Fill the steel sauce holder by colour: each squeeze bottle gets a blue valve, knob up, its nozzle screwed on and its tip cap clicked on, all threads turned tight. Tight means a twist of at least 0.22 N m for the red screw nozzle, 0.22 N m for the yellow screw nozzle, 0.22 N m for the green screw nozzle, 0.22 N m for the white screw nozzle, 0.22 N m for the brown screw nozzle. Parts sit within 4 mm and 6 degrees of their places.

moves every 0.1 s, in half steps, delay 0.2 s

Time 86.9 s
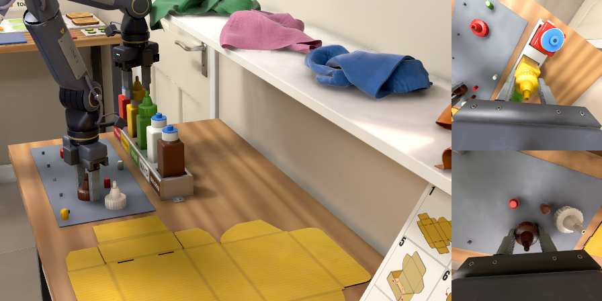C522 R424666599500600500567500426043e407538566 L444632670499600500582500557043e379546635

R497498499500500500490 L497508499500622500500
L497508499500620500500
L496508498500620500500
R500496500 L496508498500622500500
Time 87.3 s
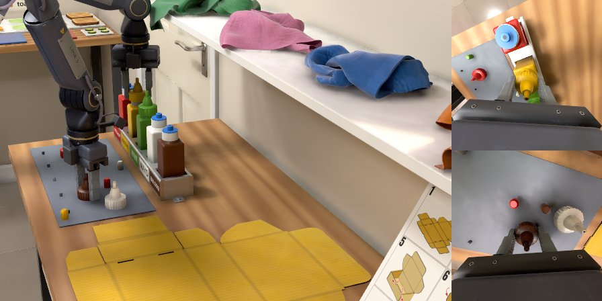C522 R423666599500600500567500426043e407538566 L444632670500600500593500463043e377544641

R500480500499498498500 L496510498498622501500
R500458500499496498500 L496510498498620501500e497500531
R504428499500488500500 L496508498498620501500
R514406500500478500500 L496508498498620501500
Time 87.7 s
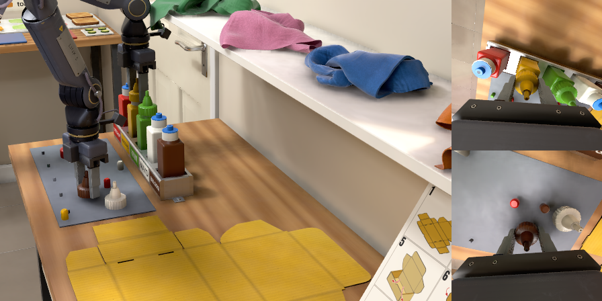C522 R424662600501600500568499427043e405536564 L444632670500600500540500408043e375542648

R540396502500460500500 L496508498498622501500
R563400503500442500500 L496508498498622501500
R581404505500428500500 L496508498498622501500
R588412508500422500500 L496508498498622501500
